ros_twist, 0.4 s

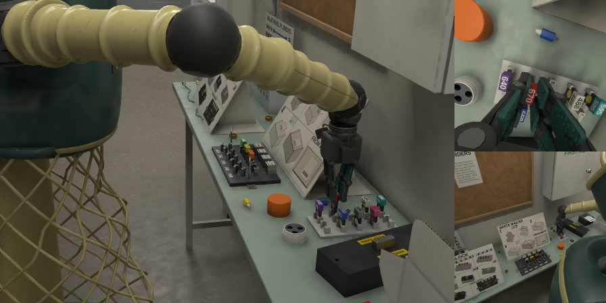R 768 -80 931, 0 0 -100, 92 39 0, 12. Camera 741 -1325 1532, -17 91 -38, 98 20 2

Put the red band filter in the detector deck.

twist: {linear: {x: -0.117, y: 0.102, z: 0.051}, angular: {x: 0.05, y: -0.18, z: 0.02}}
gripper: {position: 0.000}
